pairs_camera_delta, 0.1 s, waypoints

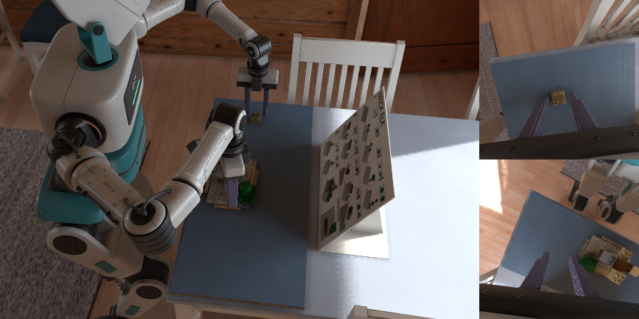R -23 88 1311, 0 68 73, -18 -72 67, 45. L 56 -163 1758, -1 68 73, 99 9 -8, 45. Base. Camera 1224, 1 -68 -73

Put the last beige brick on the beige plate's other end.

R: position x=-3 y=+21 z=-21 rotation rx=+0.0 ry=+8.0 rz=+8.7 | L: position x=+0 y=+0 z=-1 | base forward=+0 left=+0 turn_left=+0.0
